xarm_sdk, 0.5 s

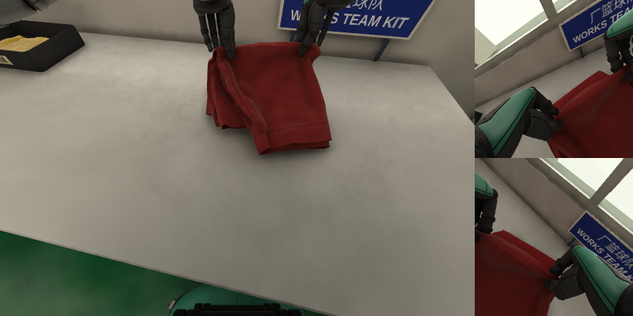R 683 -155 944, -1 12 -99, 99 12 0, 2, tips 17 32 124, 22 49 125, 5 49 125, -13 48 122, -28 49 109. L 665 19 944, 1 -12 -99, -100 -2 -1, 2, tips 18 -34 125, 22 -52 126, 3 -51 125, -13 -48 122, -28 -49 109. Base. Head 0 38. Camera 205 0 1152, 58 0 -81, 0 -100 0
right.set_servo_cartesian([683.4, -154.7, 943.9, 179.9, -7.0, 97.0])
right.set_gripper_position(17)
right.move_thumb(17.1, 32.4, 124.5)
right.move_index(21.6, 49.4, 125.4)
right.move_middle(5.4, 49.3, 125.3)
right.move_ring(-12.9, 48.5, 121.7)
right.move_little(-27.7, 49.0, 109.4)
left.set_servo_cartesian([664.8, 18.8, 944.4, -179.5, -7.0, -89.0])
left.set_gripper_position(18)
left.move_thumb(17.7, -34.4, 124.5)
left.move_index(22.1, -51.9, 126.2)
left.move_middle(3.2, -50.8, 125.1)
left.move_ring(-12.9, -48.4, 122.4)
left.move_little(-27.9, -49.4, 109.5)
base.move(0.0, 0.0, 0.0)
head.move(0.0, 37.9)

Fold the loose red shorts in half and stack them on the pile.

right.set_servo_cartesian([714.0, -150.8, 920.1, 181.5, -6.7, 96.9])
right.set_gripper_position(0)
right.move_thumb(19.5, 69.1, 107.4)
right.move_index(18.0, 28.9, 114.5)
right.move_middle(5.1, 39.7, 120.1)
right.move_ring(-12.6, 47.2, 121.1)
right.move_little(-27.1, 49.8, 109.2)
left.set_servo_cartesian([695.0, 23.0, 921.2, -181.0, -6.9, -88.7])
left.set_gripper_position(0)
left.move_thumb(20.3, -71.4, 106.4)
left.move_index(18.0, -27.9, 114.2)
left.move_middle(4.8, -42.6, 120.4)
left.move_ring(-12.4, -47.7, 121.2)
left.move_little(-28.0, -49.4, 109.5)
base.move(0.1, -0.1, 0.0)
